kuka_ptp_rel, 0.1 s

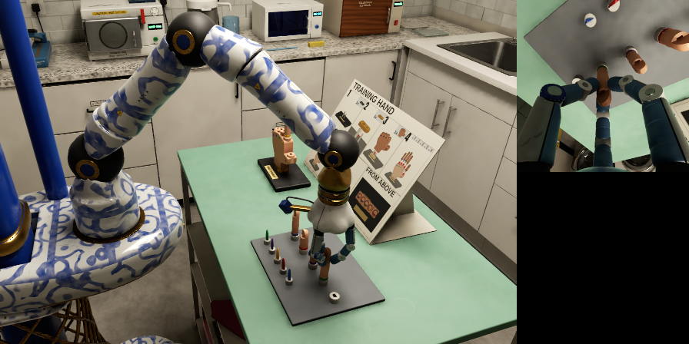R joints 20 36 -16 94 12 52 -71, 486 -259 83, 0 0 -100, 86 52 0, 13, tips 0 -14 146, 13 8 147, -13 7 146. Torso joints 540. Base. Camera 133 -892 715, 26 82 -52, 95 -30 1

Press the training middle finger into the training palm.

PTP_REL {A1 -0.02, A2 -0.14, A3 -0.03, A4 -0.03, A5 -0.04, A6 0.16, A7 0.03}
GRIP(0.3)
